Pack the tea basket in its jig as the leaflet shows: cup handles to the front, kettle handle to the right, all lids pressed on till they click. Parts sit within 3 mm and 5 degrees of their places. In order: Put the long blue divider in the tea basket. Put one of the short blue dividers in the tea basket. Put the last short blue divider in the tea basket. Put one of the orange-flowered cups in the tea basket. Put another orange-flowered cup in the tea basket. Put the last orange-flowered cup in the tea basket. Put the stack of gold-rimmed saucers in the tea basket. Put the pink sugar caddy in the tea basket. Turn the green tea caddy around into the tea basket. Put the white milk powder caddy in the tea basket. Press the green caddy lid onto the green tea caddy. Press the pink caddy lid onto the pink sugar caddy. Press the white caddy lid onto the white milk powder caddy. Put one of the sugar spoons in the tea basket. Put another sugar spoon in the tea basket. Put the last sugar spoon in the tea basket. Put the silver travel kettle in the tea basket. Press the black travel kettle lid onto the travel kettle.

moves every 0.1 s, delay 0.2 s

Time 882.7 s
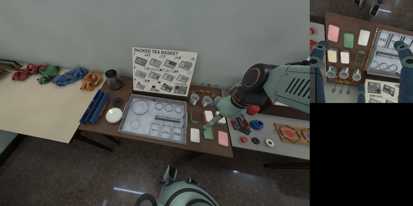C558 R572611296500600500412500548142t500418647i571541647m429541647e553505223 E528558

hold
R500503500
R500507499e500507500
R500509499e500512499
R499506500e500510498
R500500501
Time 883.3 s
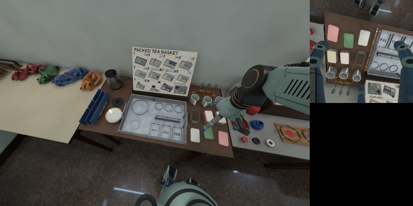C558 R571612296500600500412500548142t500418647i571541647m429541647e553505222 E528558

hold
hold
hold
R498500500500501500500t500501500i499500500m501500500
